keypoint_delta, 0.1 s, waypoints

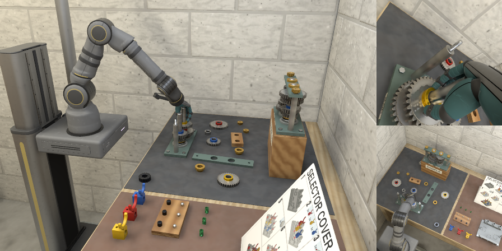R -21 559 1294, 1 100 0, 67 0 74, 27, tips 12 18 104, 19 58 106, 4 58 105. Base. Camera 1478, 0 41 91, 100 0 0

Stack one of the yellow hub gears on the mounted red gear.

R500499499497499498503499505t500498500i500503500m500503500 B499499500
